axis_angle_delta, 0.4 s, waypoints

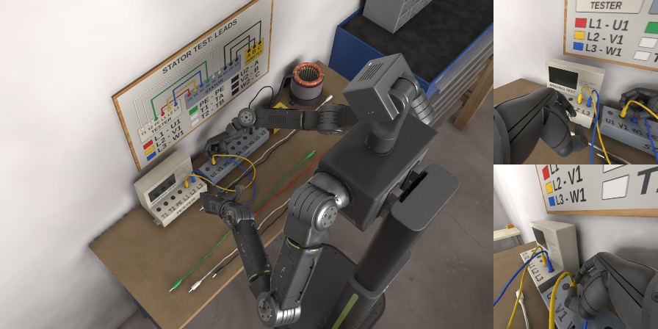R 548 122 920, -35 63 -69, 87 49 1, 2, tips 16 28 91, 16 48 93, 6 38 53, -8 35 47, -18 35 43. L 431 221 958, 46 -56 -69, -77 -64 1, 8, tips 15 -25 90, 15 -54 91, 6 -36 62, -8 -33 56, -18 -33 50. Base. Camera -180 704 2383, 37 -38 -85, -72 -70 1

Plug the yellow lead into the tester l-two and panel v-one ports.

right position: 0.0 0.0 -1.2; rotation: -0.49 0.82 0.31 0.2; gripper: 0.0; thumb: 0.2 2.5 -1.8; index: 0.6 -2.4 -2.0; middle: 0.0 0.0 0.0; ring: 0.0 0.1 -0.1; little: 0.0 0.0 0.0
left position: 0.1 0.0 0.0; rotation: -0.32 0.95 0.00 0.1; gripper: 0.8; thumb: 0.1 0.0 0.0; index: 0.0 0.0 0.0; middle: 0.0 0.0 -0.1; ring: 0.0 0.0 0.0; little: 0.0 0.0 -0.1
base: 0.0 0.0 0.0
